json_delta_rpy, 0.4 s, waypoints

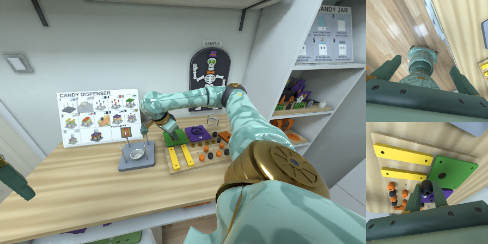R 416 -452 115, -12 -39 -91, 96 -28 -1, 26. L 412 18 285, 0 0 -100, 0 -100 0, 110. Base. Head -60 32. Camera 144 -78 480, 43 -73 -53, -86 -51 0

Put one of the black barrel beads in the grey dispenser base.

{"right": {"position": {"x": 133.2, "y": 51.3, "z": 43.7}, "rotation": {"roll": 0.4, "pitch": -0.7, "yaw": 28.2}, "grip": 0.15}, "left": {"position": {"x": -0.5, "y": 0.1, "z": -0.3}}}
